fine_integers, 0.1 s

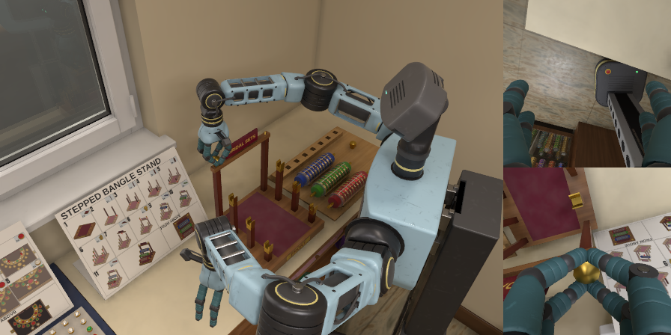R 578 -64 323, 0 0 -100, 54 84 0, 0, tips 19 -7 130, 19 6 130, -19 6 131, -19 -6 131. L 368 301 256, 0 0 -100, 0 -100 0, 112, tips 19 66 131, 19 -66 131, -19 -66 131, -19 66 131. Base. Camera 50 791 1174, 32 -67 -66, -90 -43 0
57832,-6415,32251,-8904,-30123,23,0,1899,-653,13006,1857,619,13016,-1857,579,13078,-1857,-644,13058,36774,30073,25552,31394,-1,-32,11170,1856,6612,13103,1857,-6615,13100,-1857,-6615,13100,-1857,6615,13100,0,0,0

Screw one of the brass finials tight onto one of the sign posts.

57787,-6375,32293,-9465,-29948,19,0,1828,19,12720,1857,-446,12516,-1857,-705,12467,-1857,508,12537,36758,30072,25563,31405,0,-16,11170,1856,6612,13103,1857,-6616,13100,-1857,-6616,13100,-1857,6616,13100,0,2,-1
